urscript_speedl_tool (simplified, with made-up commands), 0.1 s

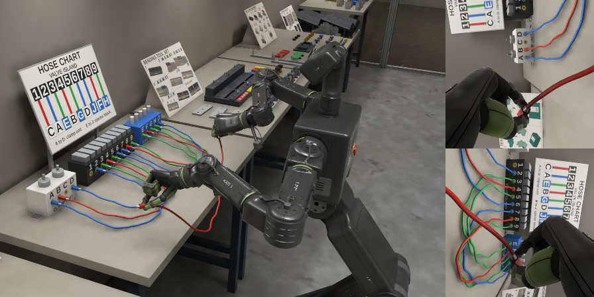R 21 781 1764, -25 64 72, -96 -8 -27, 2, tips 13 34 124, 16 58 125, 6 45 63, -10 42 56, -22 42 51. L -181 784 1264, -66 65 -38, 56 7 -83, 0, tips 12 -37 124, 19 -58 126, 7 -45 62, -10 -43 56, -22 -42 51. Base. Camera 1804, 2 43 90, 100 -5 0

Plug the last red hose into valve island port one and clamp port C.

right: speedl(in_tool([0.020, 0.185, -0.127, -0.48, -0.01, -0.49]), a=5)
right: rq_move(255)
right: set_thumb([0.000, 0.000, 0.000])
right: set_index([0.001, 0.004, 0.009])
right: set_middle([0.000, 0.000, 0.000])
right: set_ring([0.000, 0.000, 0.000])
right: set_little([0.000, 0.000, 0.000])
left: speedl(in_tool([-0.053, -0.074, -0.032, 0.47, -0.03, 0.42]), a=5)
left: rq_move(255)
left: set_thumb([0.000, 0.000, 0.000])
left: set_index([0.000, 0.000, 0.000])
left: set_middle([0.000, 0.000, 0.000])
left: set_ring([0.000, 0.000, 0.000])
left: set_little([0.000, 0.000, 0.000])
set_base([0.000, 0.000, 0.00])
